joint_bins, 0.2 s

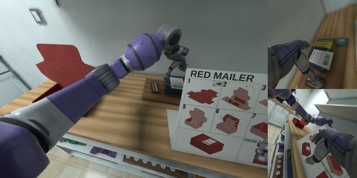R joints 25 46 35 126 116 -88 -42, 351 -241 127, 16 47 -87, 27 83 50, 67, tips 15 6 124, 21 88 126, 4 88 125, -13 88 121. L joints 106 16 -51 72 54 -81 14, 665 20 137, 0 -1 -100, -87 50 -1, 96, tips 15 30 113, 21 -123 113, 4 -124 114, -13 -124 111. Torso joints 367. Base. Head 26 40. Camera 182 37 395, 69 33 -64, 43 -90 0

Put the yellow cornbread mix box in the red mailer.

128 128 128 128 128 128 128 177 128 128 128 128 128 128 128 128 128 128 128 128 131 120 126 119 123 127 134 255 128 128 128 128 128 128 128 128 128 128 128 128 128 128 128 128 128 128
